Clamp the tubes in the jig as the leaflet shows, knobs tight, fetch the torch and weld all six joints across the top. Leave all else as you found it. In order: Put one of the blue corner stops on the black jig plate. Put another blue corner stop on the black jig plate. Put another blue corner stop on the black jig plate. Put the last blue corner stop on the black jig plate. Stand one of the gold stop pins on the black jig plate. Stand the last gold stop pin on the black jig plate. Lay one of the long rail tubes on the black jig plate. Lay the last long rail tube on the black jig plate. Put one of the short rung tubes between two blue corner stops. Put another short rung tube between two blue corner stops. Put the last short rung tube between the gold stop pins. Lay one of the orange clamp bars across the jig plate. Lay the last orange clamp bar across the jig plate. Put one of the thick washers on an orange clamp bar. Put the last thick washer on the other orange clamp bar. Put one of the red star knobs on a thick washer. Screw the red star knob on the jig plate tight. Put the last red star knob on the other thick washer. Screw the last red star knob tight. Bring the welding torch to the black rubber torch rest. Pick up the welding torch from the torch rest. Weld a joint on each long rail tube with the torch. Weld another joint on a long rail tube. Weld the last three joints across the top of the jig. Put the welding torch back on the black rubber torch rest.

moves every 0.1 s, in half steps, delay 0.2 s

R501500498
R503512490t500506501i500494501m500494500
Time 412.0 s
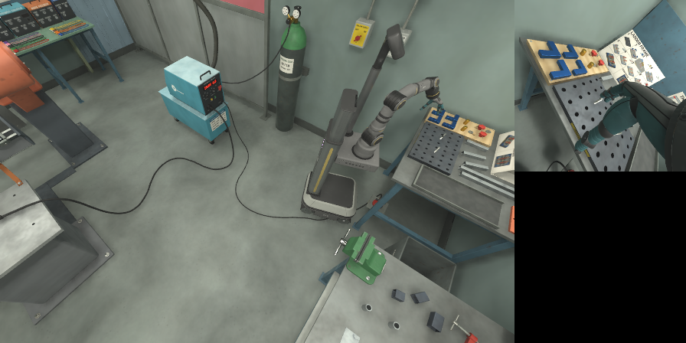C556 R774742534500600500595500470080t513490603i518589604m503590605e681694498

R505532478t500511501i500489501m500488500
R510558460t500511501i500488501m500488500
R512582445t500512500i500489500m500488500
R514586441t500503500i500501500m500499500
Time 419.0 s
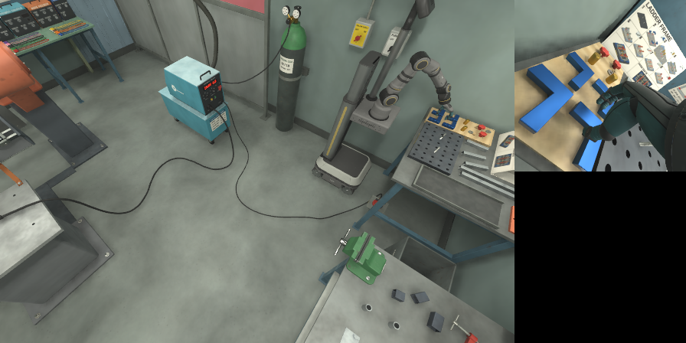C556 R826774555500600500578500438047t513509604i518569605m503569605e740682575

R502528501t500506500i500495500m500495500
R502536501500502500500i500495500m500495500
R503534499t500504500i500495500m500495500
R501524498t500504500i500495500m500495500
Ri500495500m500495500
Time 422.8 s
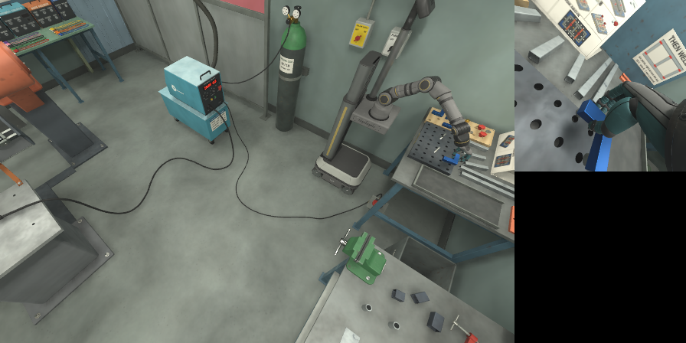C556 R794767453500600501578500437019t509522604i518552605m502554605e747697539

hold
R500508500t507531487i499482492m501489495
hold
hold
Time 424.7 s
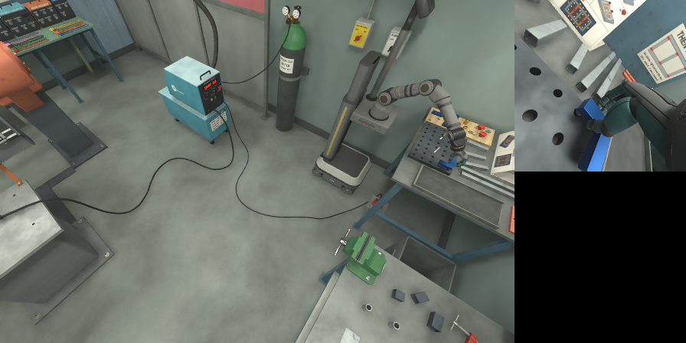C556 R794775451495600494579500439019t513521604i517553605m502553605e749700537

R502504501
R500506500
R498506499499500502500
R498508499
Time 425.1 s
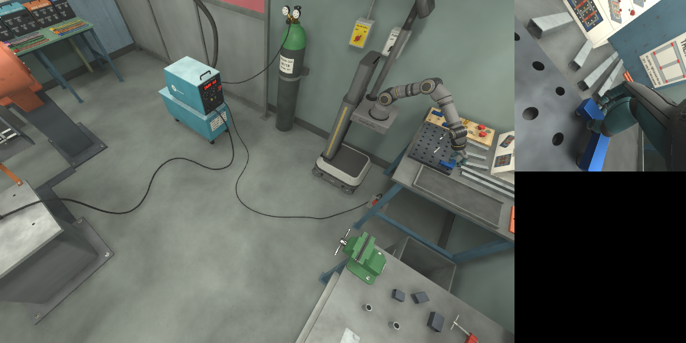C556 R795776451490599489580501440019t513521604i519552605m502553605e751700538

R500508500
R500512500
R500516500m501490496
R499520502
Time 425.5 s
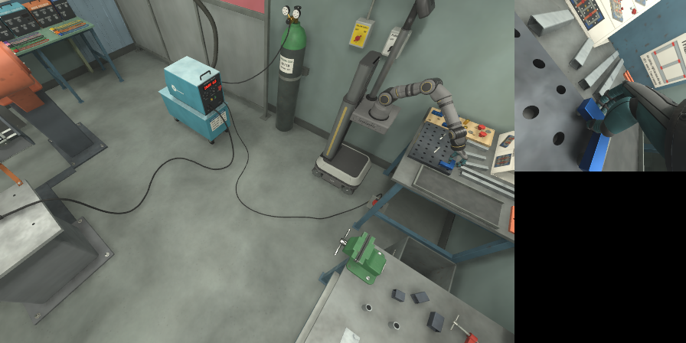C556 R795777451489599488580501440019t512522604i519552605m502553606e751700538

R500498500
R501496503m501488494
hold
hold
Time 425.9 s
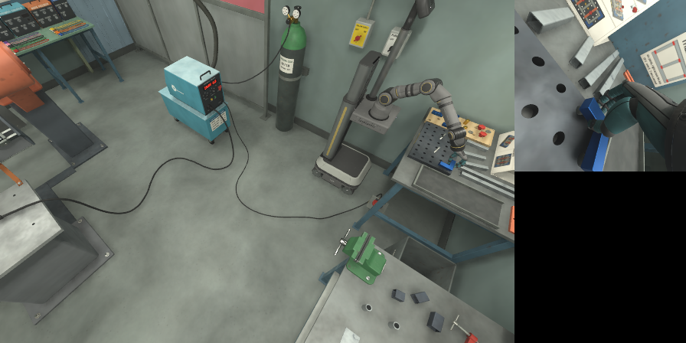C556 R794777451489599488580501439018t512523604i519553605m502554606e751700537

hold
hold
R501488503
R501480503
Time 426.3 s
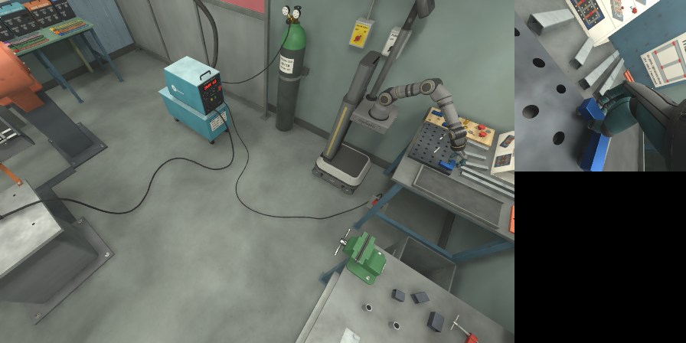C556 R795777451489599488580502440018t512522604i519553605m502554606e751700537

R501478503
hold
hold
hold
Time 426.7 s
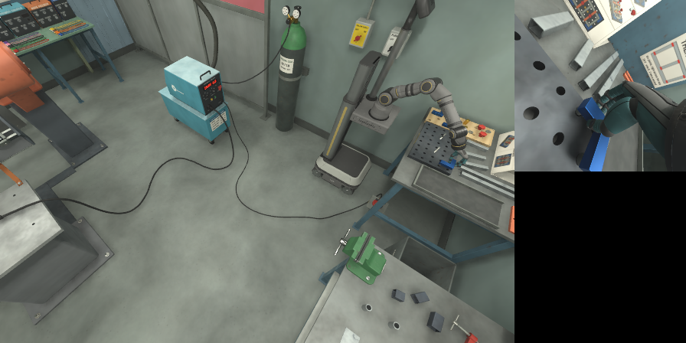C556 R795775451489599488580502440018t513522604i519553605m502554605e751699538

hold
R500498500498500499500
R498502499491500500500t505530487i498479491
R497506501484502500500
R498508499484502500500
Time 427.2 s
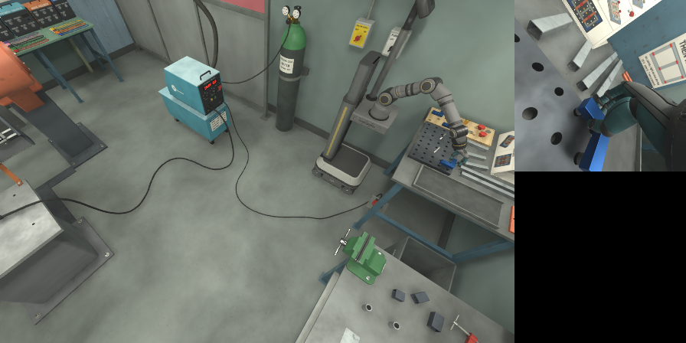C556 R795774451489599488580501440018t513522604i519553605m502554605e751699538

R500508500
R500506500
R498506499
R498506499i492480491
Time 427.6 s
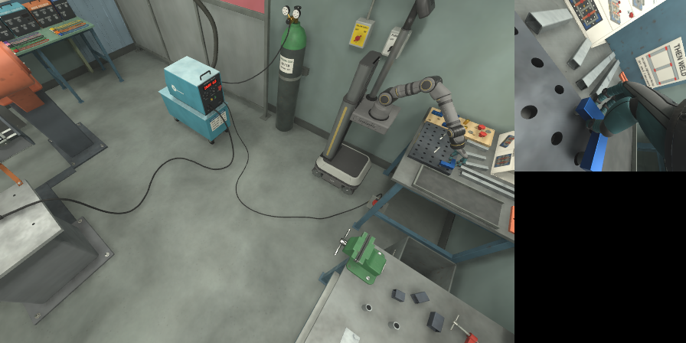C556 R795775451489598481579497439018t514521604i525551605m503554605e750698540

R498508499
R500510500
R500514500t505532487i501481492m502490496
R499518502
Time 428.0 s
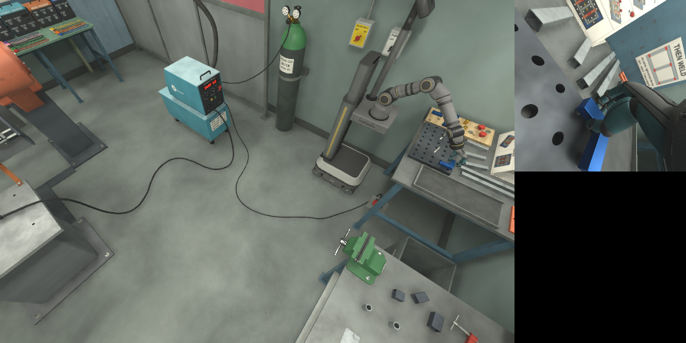C556 R795776451489597480579496439018t514521604i515552605m502553605e750698539

R499520502500500500500
R499516502t503531487i497479491
R501512503
R501510503
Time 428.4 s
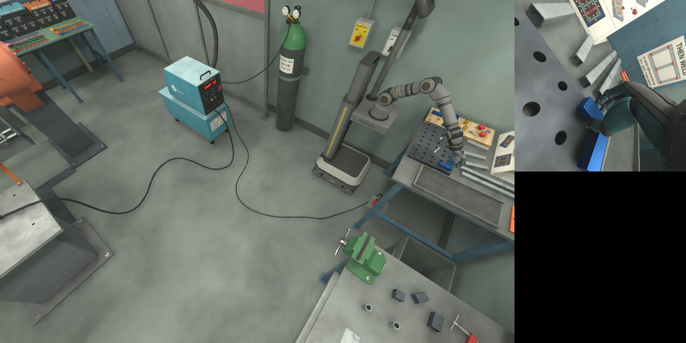C556 R794779451489597480579496439018t516522604i521552605m505553605e750699538

hold
hold
R502500501t502526491i497482493m499492497
R500496500500500500500t501510498i498493498m500497499
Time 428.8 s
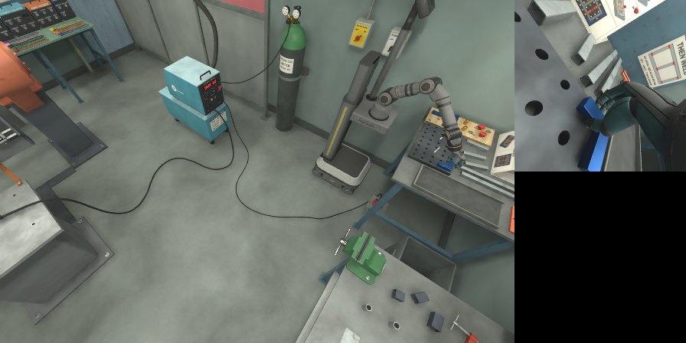C556 R794780451489597480579496439019t515522604i520553605m504553605e750699538

Rt500499500i500501500m500501500
R500494500t500499500
Rt500499500i501502500m500502500
R501492503t500498500i501502500m500502500
R506478510t500496500i500506500m500505500
R515464527501500498500t499491500i499511500m500510500
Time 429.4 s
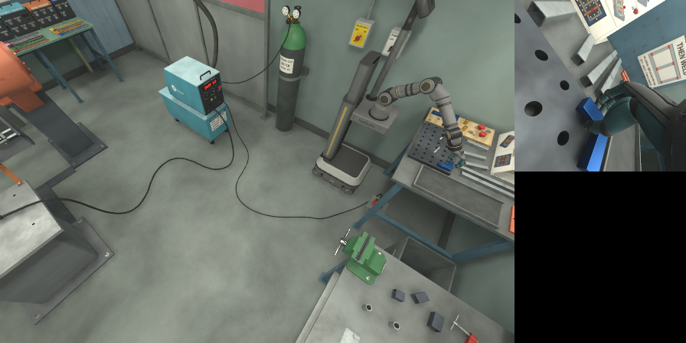C556 R794779451489597480579496439024t515519605i520556606m505556606e750699538

R534464562504500497500t498490500i498513500m499513500
R555476599506500497500t498493500
R572488631509500496500
R581496647509500496500
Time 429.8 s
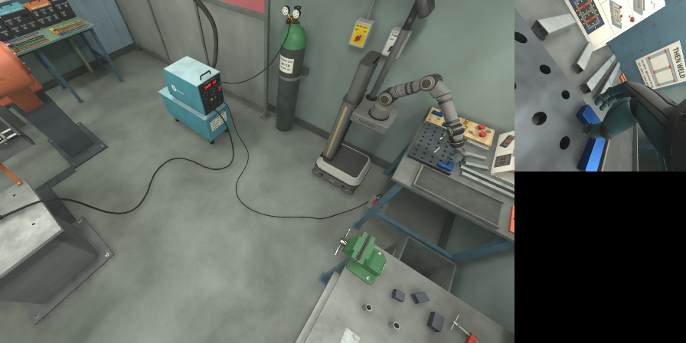C556 R798775458490598481579496439045t513510605i519568606m504568606e750695544

R585498653510500494500i499500500
R586500659510500494500
R586500659512502495500
R588500660512502495500
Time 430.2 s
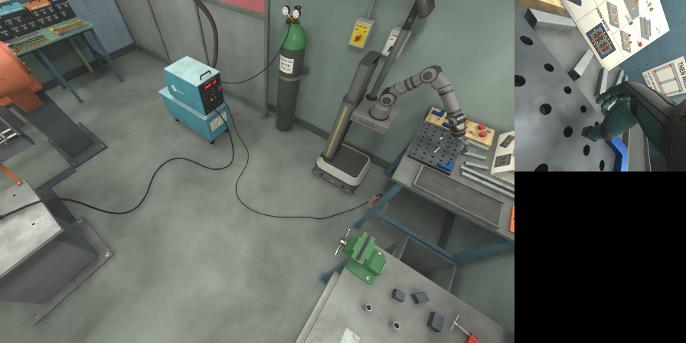C556 R810774478493599485579497439048t513509605i518569606m504570606e752691554

R589500658512502495500
R589500658512500495500e524502590
R588500660512500495500e524508590
R586500659510500494500e522514589
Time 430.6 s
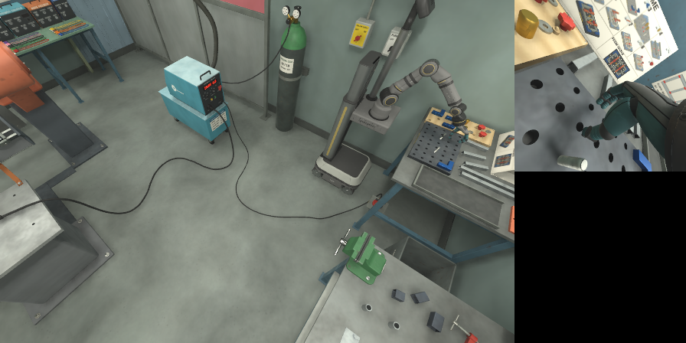C556 R825774506496600492578498438048t513509605i518569606m504570606e756689571

R580500649510500494500e519516581
R573498633510500494500e516518570
R557498604
R543498576506500497500
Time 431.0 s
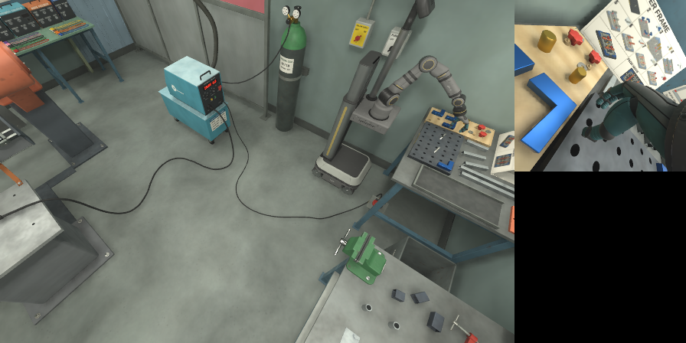C556 R837775527498600496578499438048t513509605i518569606m504570606e759690581

R523500545
hold
R503500506
hold
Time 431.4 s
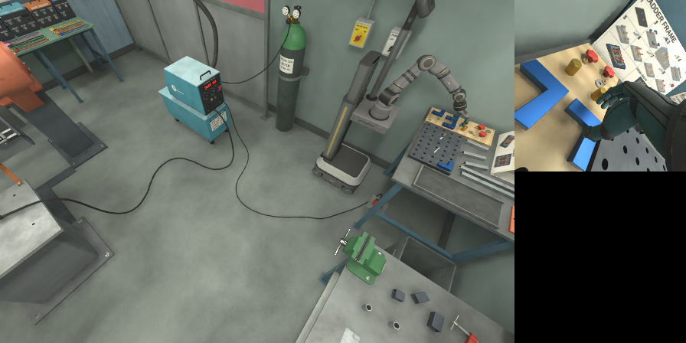C556 R844774539500600499578500437048t513509605i518569606m504570606e761693588

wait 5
R497500496
hold
hold
hold
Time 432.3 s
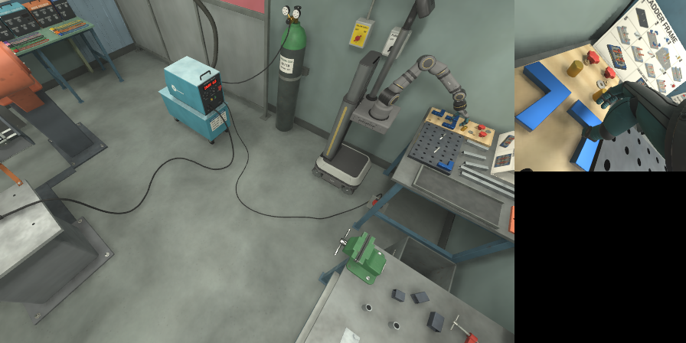C556 R844775539500600500578500438048t513509605i518569606m504570606e761693589

hold
R501512498t500505500i500496500m500495500
R501526498
R500536500t500505500i500495500m500494500
R500534500t500504500i500495500m500494500
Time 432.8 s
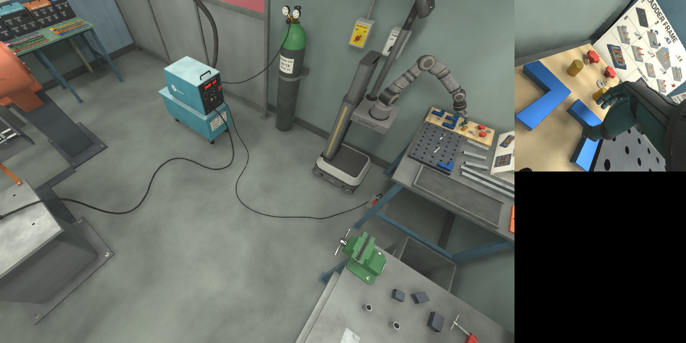C556 R844775539500600500578500438044t513510605i518568606m504568606e761693589

R500524500t500504500i500494500m500494500
Rt500504500i500493500m500494500
Rt500504500i500493500m500494500
Rt500504500i500493500m500494500
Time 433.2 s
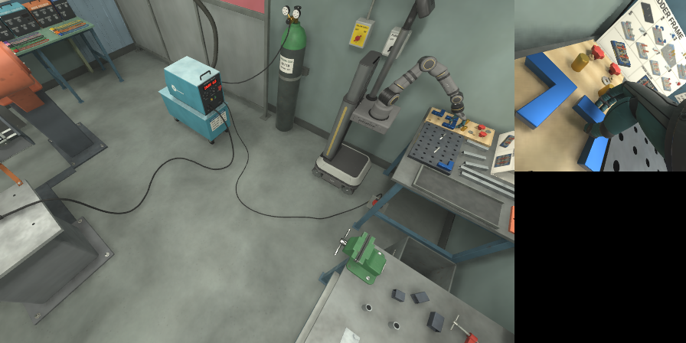C556 R844780539500600500578500438031t513516605i518560606m504560606e763694588

Rt500505500i500493500m500494500
Rt500505500i500497500m500494500
Rt500501500i500497499m500498499
Rt501512497i500490497m500495498
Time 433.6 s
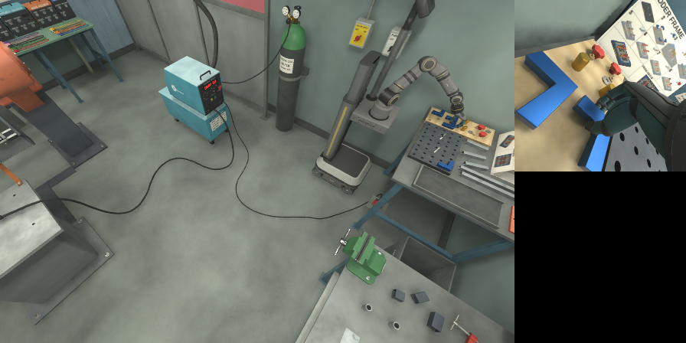C556 R844781539500600500578500438022t513520605i518554606m504554606e763695588

Rt502524492i499483494m500492496
Rt503532486i499478490m500488494
Rt503531487
R498496499t503531487i500477490m501487495
R498482499
R498466499500498500500
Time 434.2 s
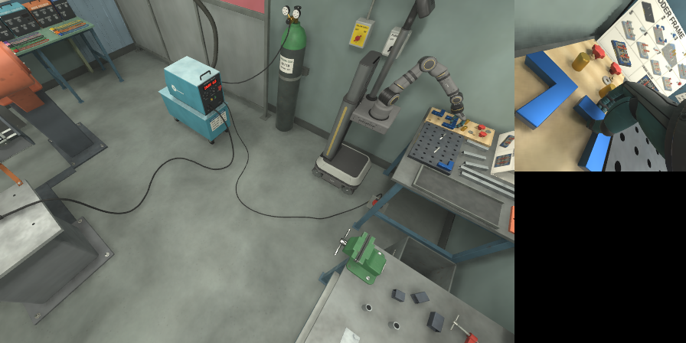C556 R844781539500600500578500438018t512522604i514553605m503553605e763695588

R498452495500492500500
R497446489500480500500
R493460476497458501500
R490474465497436501500
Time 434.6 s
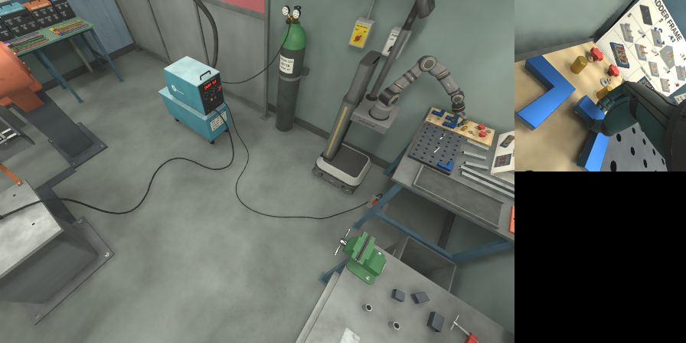C556 R844776539500600500579500439018t513521605i516552605m504553606e760692587

R488488455496418500500
R488490450494408499500
R488488450495402497500e482504395
R488490450496400495500
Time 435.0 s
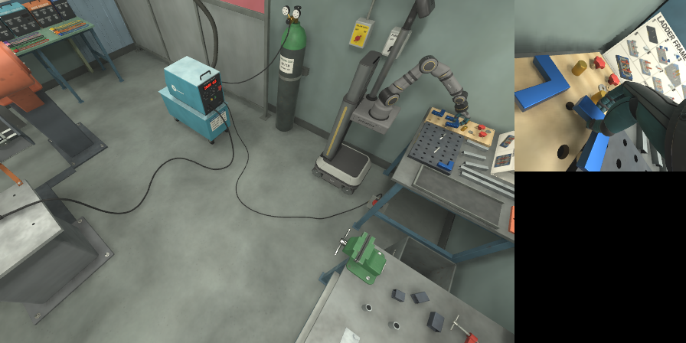C556 R842773535499600498595500468018t513521605i516552605m504553606e756688570

R489492449496400495500
R489496449496400495500
R488496448495402497500
R487498452496404498500
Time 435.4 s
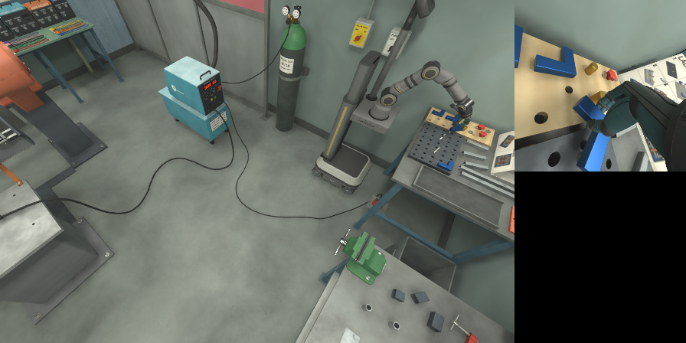C556 R841772527502600495598499519018t513521605i516552605m504553606e756692557

R487498457496414498500
R489502462498428499500
R490508472498448499500
R493516480498466499500
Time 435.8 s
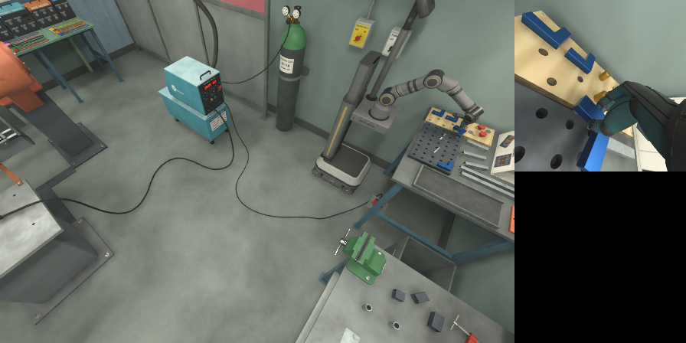C556 R839772520506600494577499564018t513521605i516552605m504553606e760700547

hold
R497510496500490500500
hold
hold
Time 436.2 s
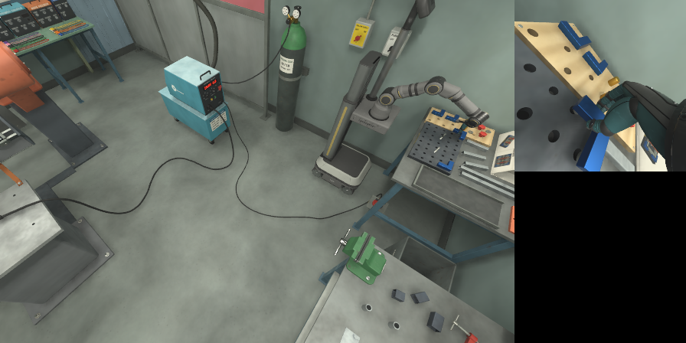C556 R838774517507600495563499577018t513521605i516552605m504553606e762704543

hold
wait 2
R500498500499502502500
R503500504499502506500
R506502506499502511500
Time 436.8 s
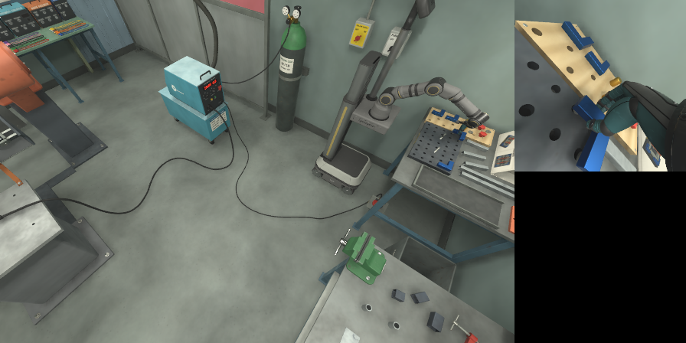C556 R838774517507600495562499578018t513521605i516552605m504553606e763704543

R505504507
R503504504
R500506500
R498506499
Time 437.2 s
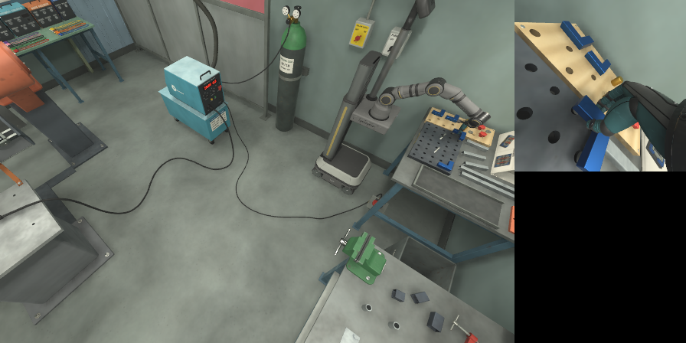C556 R839775518503600495563502578018t513521605i516552605m504553606e764705543

R500506500
R500506500
R500508500
R498512499
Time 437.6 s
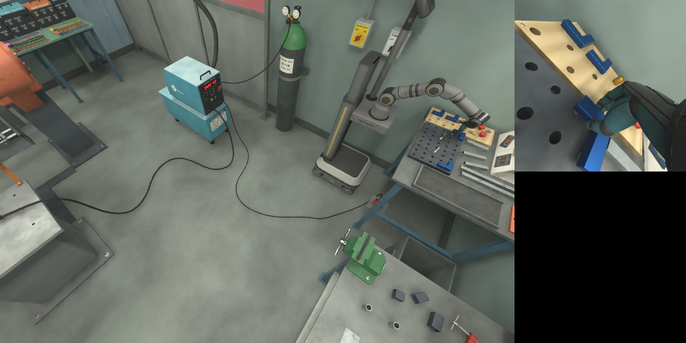C556 R839776518502600495563503578018t513521605i516552605m504553606e765706543

R498514499
R498514499
R498514499
R498512499
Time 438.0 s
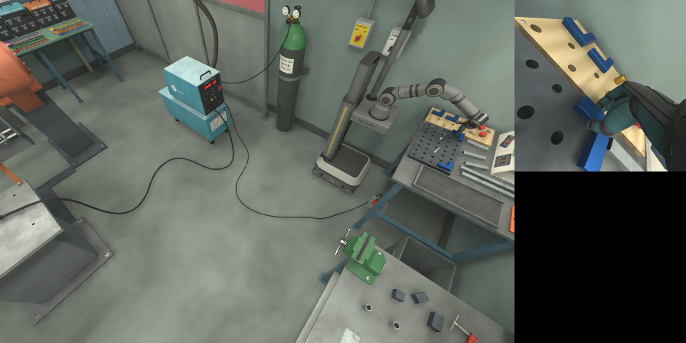C556 R839779518502600495563503578018t513521605i516552605m504553606e765707543

hold
R500504500
hold
hold
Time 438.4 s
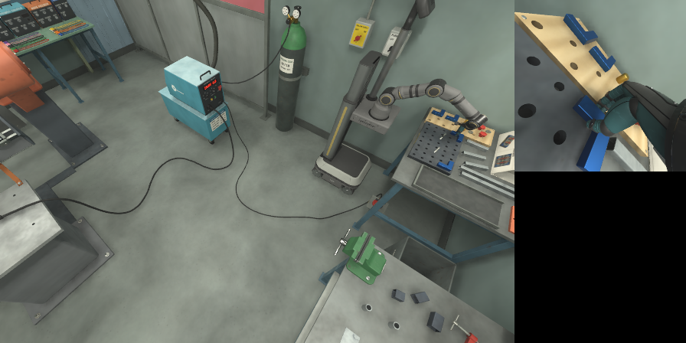C556 R839780518502600495563503578019t513521605i517552606m504553606e765707543

Rt502521494i501487496m500493497
Rt500504499i500498499m500499499
R498500499t500499500i500501500m500501500
R498498499t500499500i499502500m500502500
Rt500499500i499502500m500502500
R498492499t500498500i499502500m500503500
R500472500t500494500i500508500m500508500
R501452510t500490500i501512500m500512500
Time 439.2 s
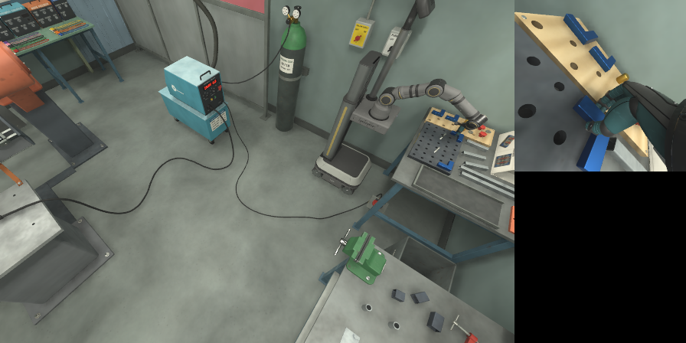C556 R839780518502600495563503578024t513518605i516555606m504555606e765707543

R510450549502500501500i501513500m499513500
R521462596504500502500i501509500
R531480640505500503500t500498500e500462562
R535490661507500504500e505464566
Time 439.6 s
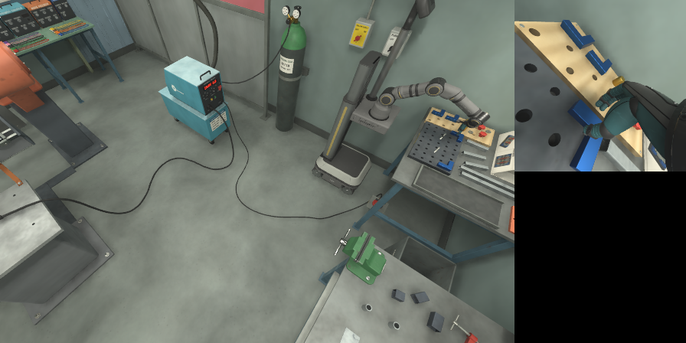C556 R839775519502600495563503578042t513511605i517565606m504566606e764705544

R535496661e505472562
R532500645505500503500i501500500e506480551
R524508611e508490536
R516516575504500502500e508498523
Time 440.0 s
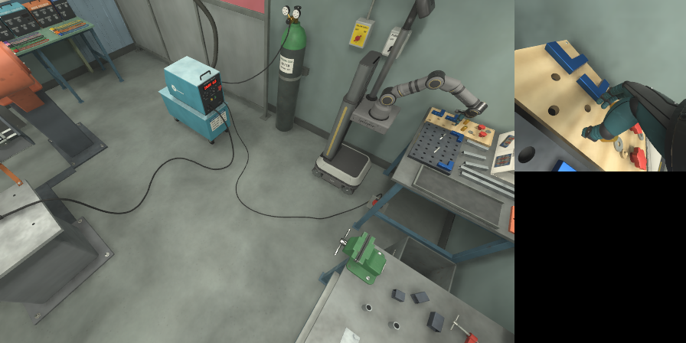C556 R845772545500600498563502578049t512508605i517570606m503570606e764698555

R507516541
hold
hold
hold
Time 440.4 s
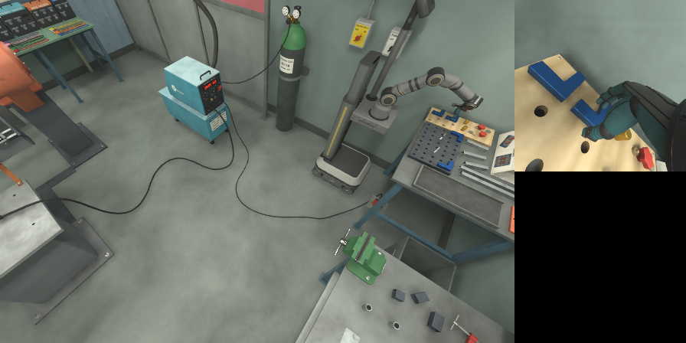C556 R848775557499600499563501578049t512508605i518569606m503570606e766698558

hold
R500514500501500498500t500502500i500498500m500497500
R500526500t500504500i500496500m500494500
R500534500i500496500
R501532498501500498500t500504500i500495500m500494500
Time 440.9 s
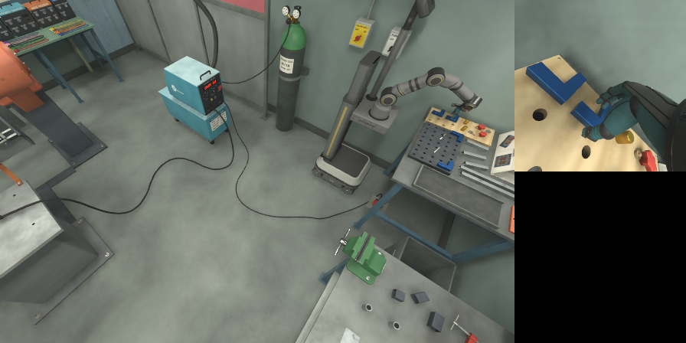C556 R848776557499600500563501578047t513509605i518569606m503569606e766698558

Rt500504500i500495500m500494500
Rt500504500i500494500m500494500
Rt500504500i500494500m500494500
R498500499t500505500i500494500m500494500
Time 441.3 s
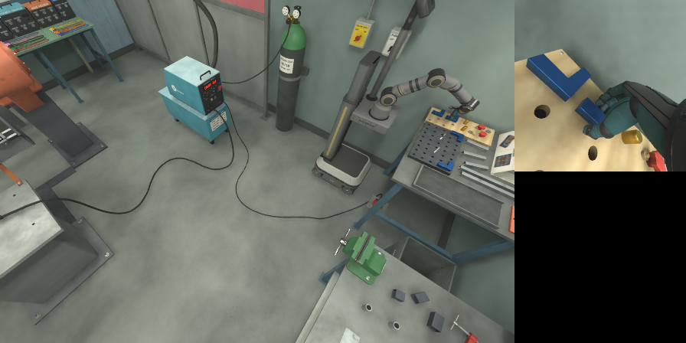C556 R848780558500600500563500578037t513513605i518564606m503562606e767700557

Rt500505500i500494500m500494500
Rt500506499i500493499m500494499
Rt500506499i500493499m500499499
Rt500503500i500499500
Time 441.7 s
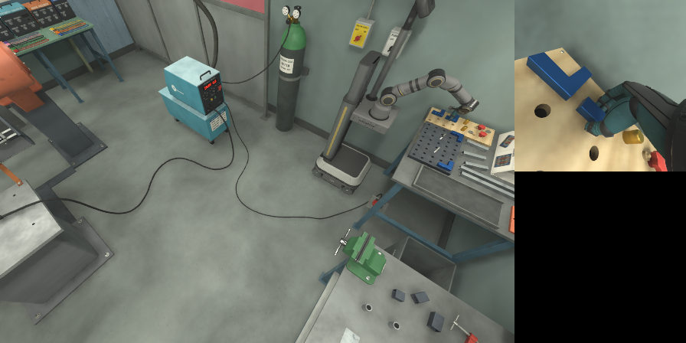C556 R848781558500600500563500578024t513519605i518556606m503555606e767700557

Rt501512497i499492498m500494498
Rt502523492i499485494m500489496
Rt503531487i499478491m501486495
R499496497i499479491
R498482499t503531487i498479491
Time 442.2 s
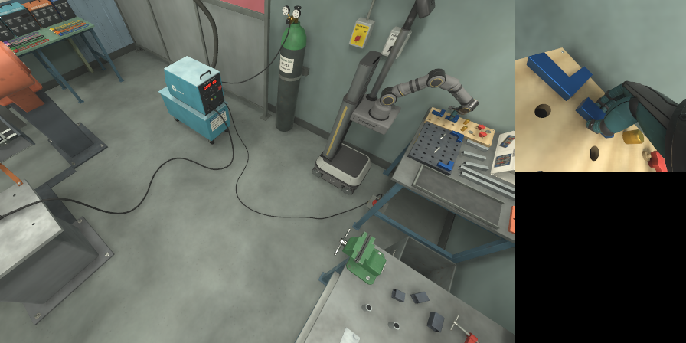C556 R848781558500600500563500578019t513522604i518553605m503554605e767700557

R498464499
R498440499
R491422495500500500500
R462418477500514500500
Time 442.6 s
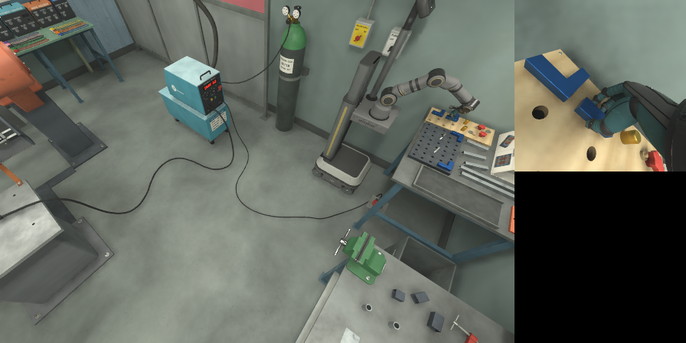C556 R849777558500600500563500577018t514521605i527551605m505553606e766699558

R431426455498530499500t508532486m499486493
R396448432496546498500
R372470417494556499500t511532486i491483491m499485493
R360486410494564499500
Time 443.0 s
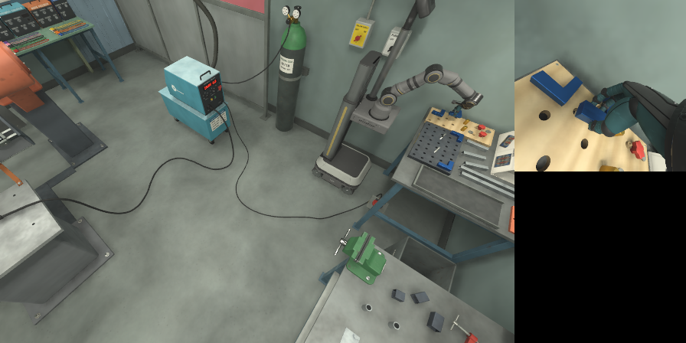C556 R841766553501600499572500570018t509521604i526549604m505554606e756691560

R354494404495566502500
R351498405495568502500t507532486i502480492m500490495
R352500403495566502500t501532486m501492496
R352500403493568501500
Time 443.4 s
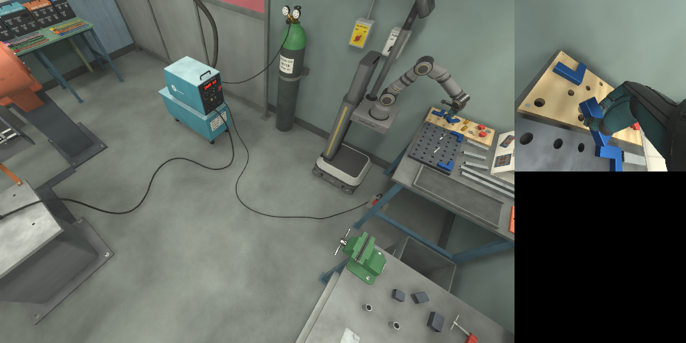C556 R819764538500600496591501541017t520522604i514553605m503549604e738682566

R354500404494568499500t496531486i499478490m500493497
R354498404494568499500
R354498404493566501500
R354498404493566501500
